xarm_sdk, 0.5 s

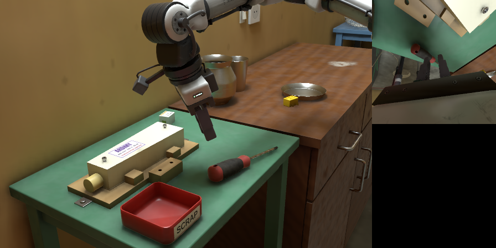R 624 170 867, -16 -30 -94, 75 -65 8, 21. Base. Camera 243 770 1179, 54 -75 -39, -82 -57 -3
arm.set_servo_cartesian([624.4, 169.8, 867.2, 174.9, 19.1, 47.3])
arm.set_gripper_position(161)
base.move(0.0, 0.0, 0.0)

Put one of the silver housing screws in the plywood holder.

arm.set_servo_cartesian([724.4, 152.3, 865.9, 176.9, 3.0, -10.9])
base.move(0.0, 0.1, 0.0)
